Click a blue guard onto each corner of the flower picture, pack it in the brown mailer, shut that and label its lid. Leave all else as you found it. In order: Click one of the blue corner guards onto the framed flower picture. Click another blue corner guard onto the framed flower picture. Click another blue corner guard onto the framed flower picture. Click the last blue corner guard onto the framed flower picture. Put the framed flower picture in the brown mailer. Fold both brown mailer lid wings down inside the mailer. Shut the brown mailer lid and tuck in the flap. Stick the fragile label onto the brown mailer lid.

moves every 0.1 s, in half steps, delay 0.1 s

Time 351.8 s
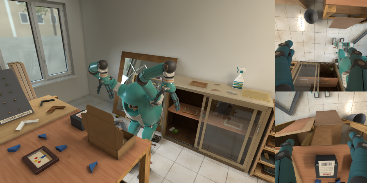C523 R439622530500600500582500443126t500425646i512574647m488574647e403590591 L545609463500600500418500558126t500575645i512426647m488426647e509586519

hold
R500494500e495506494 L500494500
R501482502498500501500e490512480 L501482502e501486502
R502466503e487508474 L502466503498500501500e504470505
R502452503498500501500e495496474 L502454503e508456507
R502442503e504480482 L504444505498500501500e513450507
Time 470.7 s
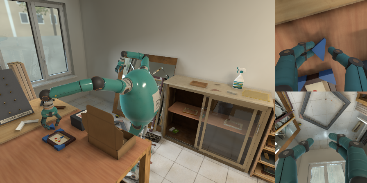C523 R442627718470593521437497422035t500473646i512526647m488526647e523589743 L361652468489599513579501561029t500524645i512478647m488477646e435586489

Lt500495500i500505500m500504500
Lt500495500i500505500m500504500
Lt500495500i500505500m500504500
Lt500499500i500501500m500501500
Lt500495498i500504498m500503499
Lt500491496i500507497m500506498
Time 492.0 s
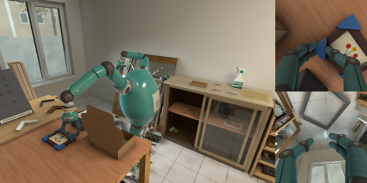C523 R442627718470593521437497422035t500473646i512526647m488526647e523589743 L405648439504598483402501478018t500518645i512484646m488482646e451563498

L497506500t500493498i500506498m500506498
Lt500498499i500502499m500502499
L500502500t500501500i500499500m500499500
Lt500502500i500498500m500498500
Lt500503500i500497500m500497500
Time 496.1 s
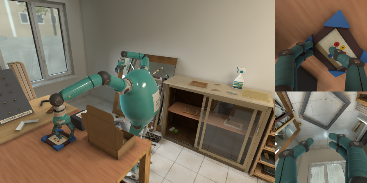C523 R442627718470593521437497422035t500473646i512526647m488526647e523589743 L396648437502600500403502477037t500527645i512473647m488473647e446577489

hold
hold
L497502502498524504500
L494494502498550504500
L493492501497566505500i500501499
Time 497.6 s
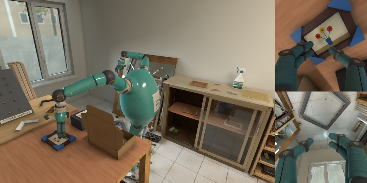C523 R442627718470593521437497422035t500473646i512526647m488526647e523589743 L392645437493599490472507596036t500527645i512474647m488474647e453575488

L491496505491576495500
L491496502491576495500
L493496501488576494500
L494496502488576494500
L491496502489576493500
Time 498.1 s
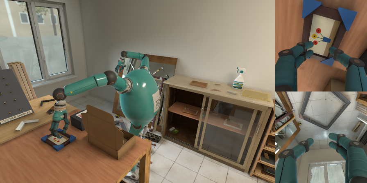C523 R442627718470593521437497422035t500473646i512526647m488526647e523589743 L390644438490598486542517589036t500527645i512474647m488474647e456576488

L491496502488576491500
L491496502487576490500
L491496502487576490500
L491496502487576490500
L491496502486574488500
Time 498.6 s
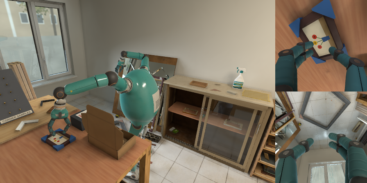C523 R442627718470593521437497422035t500473646i512526647m488526647e523589743 L387643438487597482590519538036t500527645i512474647m488474647e458577487

L493496501486574488500
L492496503486576488500
L494496502485576487500
L493496501483574488500
L493496501485568487500
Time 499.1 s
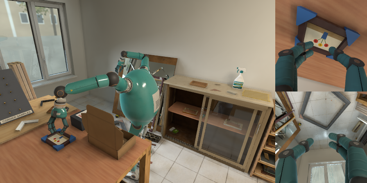C523 R442627718470593521437497422035t500473646i512526647m488526647e523589743 L385642439484596477595508469036t500527645i512474647m488474647e460577486

L496498501491542492500
L497500502498516497500
L500500500
hold
Lt500501501i500499500
Lt500512503i500488502m500488502
Lt500538501i500462501m500463501
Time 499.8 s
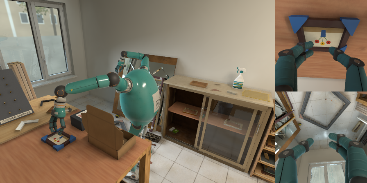C523 R442627718470593521437497422035t500473646i512526647m488526647e523589743 L385641439483595476584501445037t500528646i512474647m488474647e461578486

Lt500560490i500441492m500441492
Lt500562480i500441484m500441484
Lt500542479i500454479m500454479
Lt500522485
hold
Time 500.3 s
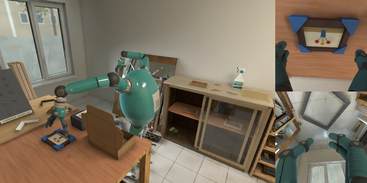C523 R442627718470593521437497422035t500473646i512526647m488526647e523589743 L385641439483595476584501445126t500594633i512409637m488410637e461578486

Lt500507494
Lt500502497i500499499
L502508499t500495503i500506503m500505503
L503528498499498498500t500495504
L503544495499496498500t500495504i500506503m500505503
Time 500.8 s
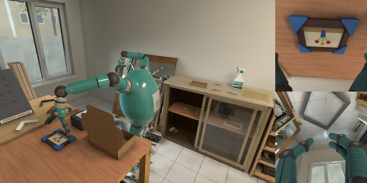C523 R442627718470593521437497422035t500473646i512526647m488526647e523589743 L385642439483595476584501445126t500601626i512399629m488399629e461578486

L505548493499496498500t500500501i500501500m500501500
L505542496t500495504i500504503m500505503
L503534500t500499501i500501501m500501501
L500526500t500498502i500499500m500501501
L500514500i500498499
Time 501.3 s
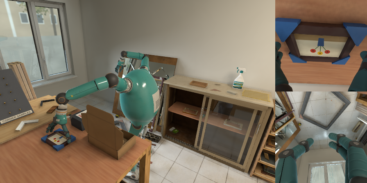C523 R442627718470593521437497422035t500473646i512526647m488526647e523589743 L386653438484595475585500448126t500595631i512407635m488406634e459579485

hold
hold
Lt500493505i500504502m500504502
L500500500
Lt500493505m500504502
Lt500495504i500504503m500504503
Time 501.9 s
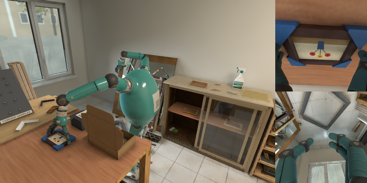C523 R442627718470593521437497422035t500473646i512526647m488526647e523589743 L386655438484595475585500447126t500590636i512409635m488408635e459580485

Lt500496503i500505504m500505504
Lt500495503i500505504m500505504
Lt500495504i500501500m500506504
Lt500495503i500500499m500506504
Lt500496503m500506504
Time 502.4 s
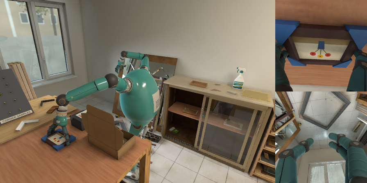C523 R442627718470593521437497422035t500473646i512526647m488526647e523589743 L385655438484595475585500447126t500584640i512412638m488414639e459580485

Lt500498500m500501500
Lt500492504i500506504m500506503
Lt500484507i500513507m500512505
Lt500476508i500519508m500519507
Li500516507
Lt500478507i500513506m500520507
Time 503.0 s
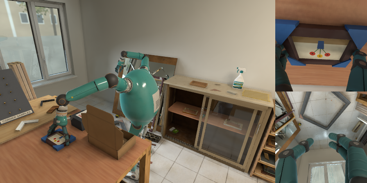C523 R442627718470593521437497422035t500473646i512526647m488526647e523589743 L386654438484595475585500448126t500581642i512415639m488416641e459580485

hold
Lm500520508
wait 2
L500474500
L495446507500502500500
L475432533500518497500t500480507m500522508
L457436565503536495500
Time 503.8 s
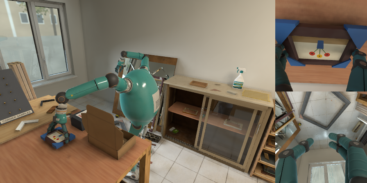C523 R442627718470593521437497422035t500473646i512526647m488526647e523589743 L385649438484596475585500447126t500579643i512415639m488416641e460579485

L450448588505542493500
L452456601503540495500
L457464607503538498500
L464466610503536498500i500511505
L471470612503534498500
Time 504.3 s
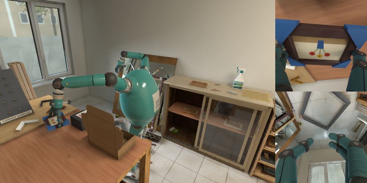C523 R442627718470593521437498422035t500473646i512526647m488526647e523589743 L373636461481597483561498421126t500580642i512416640m488416641e457578486

L473474615504532499500
L476476615504530499500
L477478617503528500500
L480480617503528500500
L483480618503526500500m500523509
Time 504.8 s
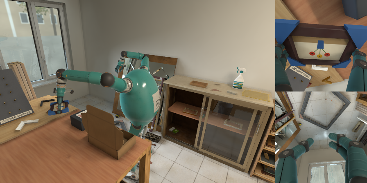C523 R442627718470593521437497422035t500473646i512526647m488526647e523589743 L366629493479597491536499407126t500580642i512416639m488416641e452579487

L486482618503526500500
L486484618501526502500
L487484620501524502500
L490484620501524502500
L491486619501524502500i500510504m500523508
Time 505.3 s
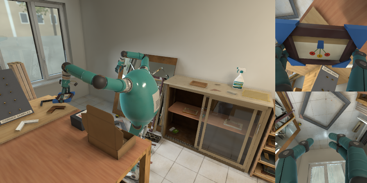C523 R442627718470593521437497422035t500473646i512526647m488526647e523589743 L362624525477597497513500401126t500580642i512416640m488416641e438584489

L493486620501522502500
L493486620501522502500e416528548
L495486621501522502500e418520557
L498488621500522503500
L498492621500522503500
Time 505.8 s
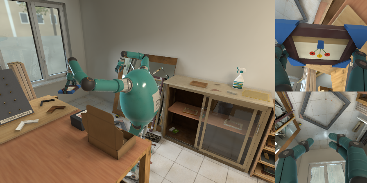C523 R442627718470593521437497422035t500473646i512526647m488526647e523589743 L360621557475597503491501400126t500580642i512416639m488417641e415592500

L500488620502522503500
L500488620502522503500
L503490620501520504500e451490587
L504492612500518503500i500509504m500524508e465480581
L502494570500512503500e481486550
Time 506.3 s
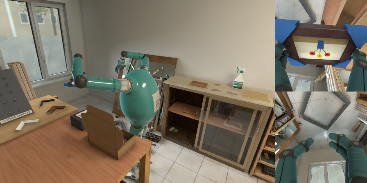C523 R442627718470593521437498422035t500473646i512526647m488526647e523589743 L360618590474596508472501404126t500580642i512416639m488417641e397594522

L501500524
hold
hold
hold
hold
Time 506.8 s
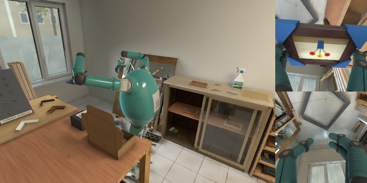C523 R442627718470593521437497422035t500473646i512526647m488526647e523589743 L360618599473596509467500406126t500580642i512416639m488417641e395592528

B499500503
B496501511
B493503524
Li500508504m500525509 B489505536
B485507548
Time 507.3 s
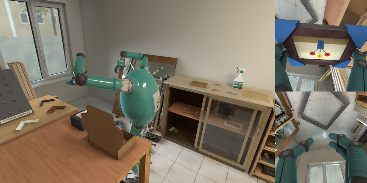C523 R440627716470593520440497420035t500473646i512526647m488526647e520589742 L362618594473596508470500405126t500580642i512416639m488417641e399592524

B481508557
L502498499 B479508565
B477508571
B476509575
B475509577
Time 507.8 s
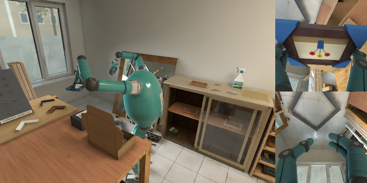C523 R424627689466593512462497408035t500473646i512526647m488526647e493589734 L379618552472596502494500400126t500580642i512415639m488417641e436592491

B476509577
B476509575
B478508570
Li500507503m500527509 B480507562
B483506554
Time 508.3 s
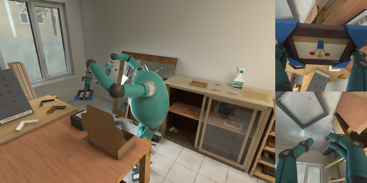C523 R416627660464593503486498401035t500473646i512526647m488526647e473589722 L406618515472596495520500402126t500580642i512415639m488417641e472592473

B486506544
B490505533
B494503521
B497501510
B499502508
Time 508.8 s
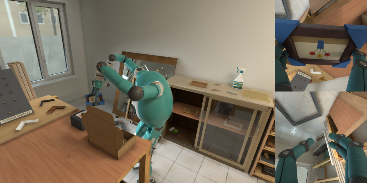C523 R415627642464593497501498400035t500473646i512526647m488526647e462589712 L427618497473596491534500406126t500580642i512415639m488417641e498592465

B500506516
B499511530
B498515542
B497519553
B497522562
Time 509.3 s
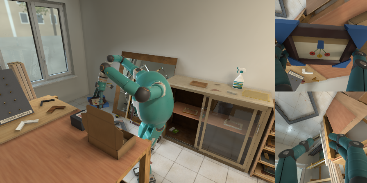C523 R412627625465593493511497401035t500473646i512526647m488526647e450589697 L439618483475596488544500410126t500580642i512415639m488417641e517592457

B497524569
B496525574
B496526577
B496527578
B496526576
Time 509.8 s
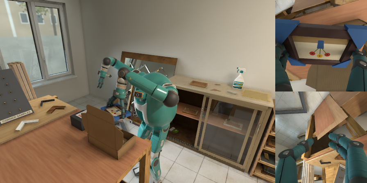C523 R413627586467593485535497406035t500473646i512526647m488526647e434589668 L473618454478596482564500423126t500580642i512415639m488417641e551592448

Lt500480507i500506503m500528509 B496525572
B497523566
B497520559
B498517549
B498513538
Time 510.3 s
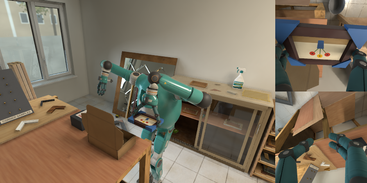C523 R424627545472593477558498418035t500473646i512526647m488526647e423589630 L517618433483596477582500442126t500580642i512415639m488417641e594592448

B499509526
B500504513
hold
hold
hold
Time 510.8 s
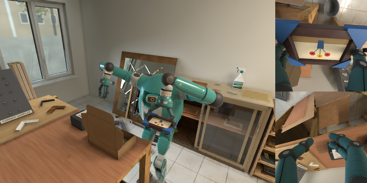C523 R430627533474593475564498424035t500473646i512526647m488526647e422589617 L532618429485596476586500449126t500580642i512415639m488417641e608592450

Li500505503m500529510
hold
hold
hold
L448512502500502500500
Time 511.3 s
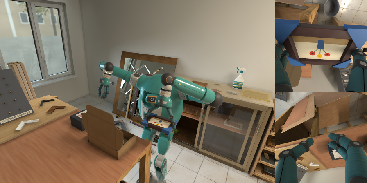C523 R430627533474593475564497424035t500473646i512526647m488526647e422589617 L531618429486596476586500449126t500580642i512415639m488417641e607592450

L396526503
L370534503500504500500
L370532503498504501500
L374532505497504502500
L377532505497504502500
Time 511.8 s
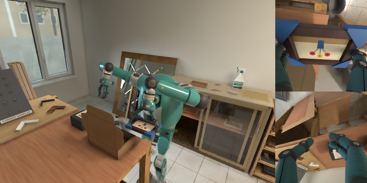C523 R430627533474593475564497423035t500473646i512526647m488526647e422589617 L507624430485596477585500447126t500580642i512415639m488417641e585595448

L376530504498504501500
L373532503498504501500
L374530505497504502500e384502553
L384528505497504502500i500504502m500530509e390500564
L426516502
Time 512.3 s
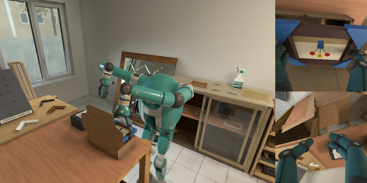C523 R430627533474593475564498423035t500473646i512526647m488526647e422589617 L474634431484596477583500444126t500580642i512415639m488417641e553598457

L473506501498502501500
L499498496
hold
L500500500
L497514505500496500500
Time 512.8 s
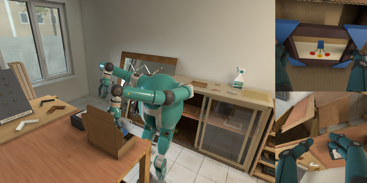C523 R430627533474593475564497424035t500473646i512526647m488526647e422589617 L464636431483596476582500443126t500580642i512415639m488417642e544598463

L496532511500490500500
L497546510
L500550503
L502552499
L500552500
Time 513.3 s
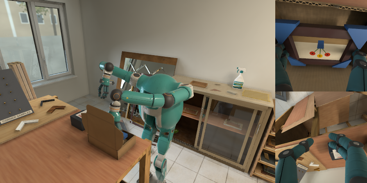C523 R430627533474593475564497424035t500473646i512526647m488526647e422589617 L463645432484596475585500447126t500580642i512415639m488417642e544603462

L501542502
L501528502t500484506i500503501m500524508
L500512500t500494503i500501501m500509504
Lt500501500i500499500m500499500
Lt500502499i500498499m500498499
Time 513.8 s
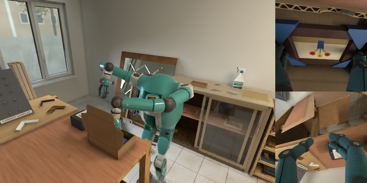C523 R430627533474593475564497424035t500473646i512526647m488526647e422589617 L464654432484596475585500447126t500580642i512414639m488417641e545608461

Lt500503498i500497498m500497498
Lt500503497i500496497m500497497
Lt500508494i500493495m500494495
Lt500508494i500492494
Lt500506496i500495497m500496497
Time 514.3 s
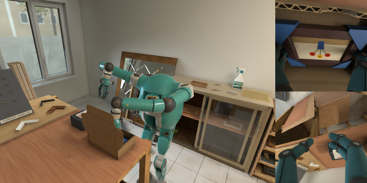C523 R430627533474593475564497424035t500473646i512526647m488526647e422589617 L464655432484596475585500447126t500586639i512409636m488412638e545608461

Li500501500m500499499
Li500501501
hold
Li500502501
Li500502501
hold
R501498494499502498500t500501500m500499500 L500498500
R509482457489512493500 L500482500
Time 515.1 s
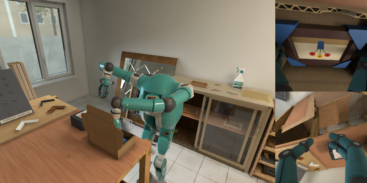C523 R430627533474593475564497424035t500473646i512526647m488526647e422589617 L464654432484596475585500447126t500592635i512409635m488409636e545608461

R519464411479522486500 L500460500
R525454386472528481500 L499450498
R525454383471530479500 L500450497
R527454385471530479500 L500450500
R528454387473530478500 L501448502500498500500t500497503i500503503m500503503e495464509
